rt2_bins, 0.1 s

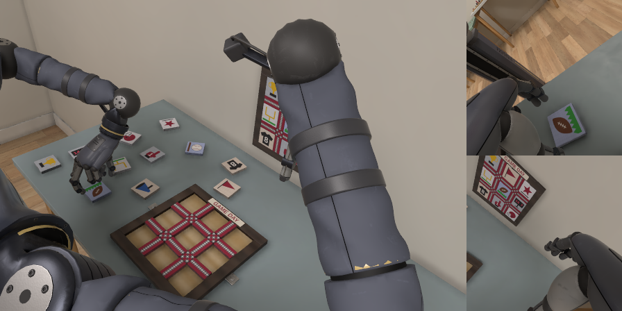R 437 -312 377, 0 0 -100, 100 0 0, 96, tips 15 -12 123, 21 106 124, 4 106 125, -13 107 122, -28 104 102. L 354 201 54, 0 -1 -100, 100 -5 0, 72, tips 15 -3 125, 24 -90 126, 7 -91 126, -10 -40 66, -21 -39 59. Camera 9 -491 721, 63 47 -62, 64 -77 7

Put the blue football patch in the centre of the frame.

0 128 128 128 128 128 128 0 128 128 128 128 128 128 128 128 128 128 128 128 128 128 128 128 129 127 128 128 128 64 128 128 128 128 128 128 128 128 128 128 128 128 128 128 128
